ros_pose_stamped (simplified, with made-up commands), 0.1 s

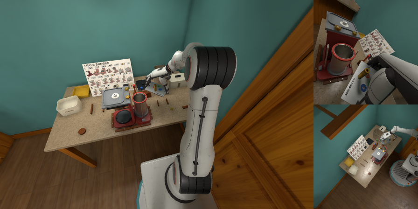R 659 -25 221, -1 1 -100, 68 74 0, 136, tips 21 -19 173, 30 157 173, 6 157 174, -18 156 170, -40 147 146. Base. Camera 17 138 827, 62 -15 -77, -24 -97 0
pose: {position: {x: 0.6593, y: -0.0253, z: 0.2205}, orientation: {x: -0.363, y: -0.932, z: -0.002, w: 0.005}}
gripper: {position: 0.1363}
thumb: {thumb_x: 0.0213, thumb_y: -0.0186, thumb_z: 0.1732}
index: {index_x: 0.0297, index_y: 0.1567, index_z: 0.1727}
middle: {middle_x: 0.0059, middle_y: 0.1565, middle_z: 0.1743}
ring: {ring_x: -0.0179, ring_y: 0.1561, ring_z: 0.1699}
little: {little_x: -0.0399, little_y: 0.1472, little_z: 0.1458}
base: {forward: 0.0000, left: 0.0000, turn_left: 0.000}

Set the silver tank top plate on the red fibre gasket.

pose: {position: {x: 0.6527, y: -0.0099, z: 0.2537}, orientation: {x: -0.431, y: -0.902, z: -0.002, w: 0.005}}
thumb: {thumb_x: 0.0167, thumb_y: 0.0065, thumb_z: 0.1763}
index: {index_x: 0.0294, index_y: 0.1376, index_z: 0.1783}
middle: {middle_x: 0.0056, middle_y: 0.1443, middle_z: 0.1762}
ring: {ring_x: -0.0172, ring_y: 0.1465, ring_z: 0.1725}
little: {little_x: -0.0404, little_y: 0.1475, little_z: 0.1455}
base: {forward: 0.0000, left: 0.0002, turn_left: 0.000}
